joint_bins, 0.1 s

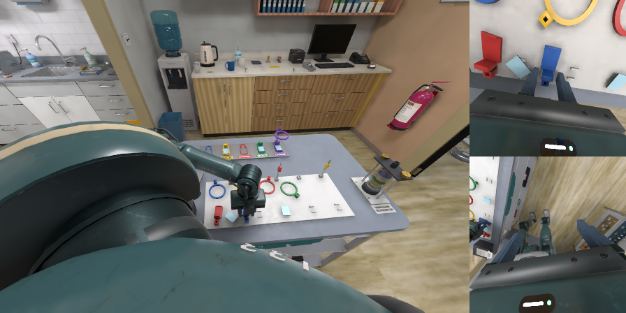R joints 134 56 -105 118 -59 98 -119, 351 -224 409, 0 0 -100, 0 -100 0, 110. L joints 35 59 -69 124 -127 82 112, 307 229 37, 0 -1 -100, 76 -65 1, 35. Torso joints 483. Base. Head 46 44. Camera 86 60 595, 50 52 -69, 72 -69 0

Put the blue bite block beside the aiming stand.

128 128 128 128 128 128 128 255 128 128 128 128 128 128 128 34 128 128 128 128 128 128
